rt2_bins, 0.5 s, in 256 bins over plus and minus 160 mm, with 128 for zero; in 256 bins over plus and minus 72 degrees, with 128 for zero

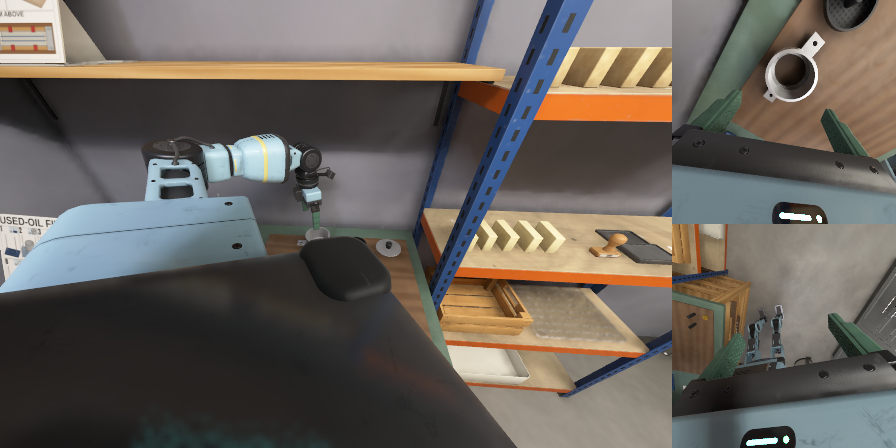R 432 -259 483, 0 -1 -100, 0 -100 1, 110. L 278 670 148, 0 0 -100, -5 -100 0, 106. Base. Head 64 38. Camera 86 78 598, 34 71 -62, 90 -44 0

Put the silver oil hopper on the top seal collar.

0 128 128 128 128 128 128 0 139 123 99 127 128 129 9 128 128 128 128 128
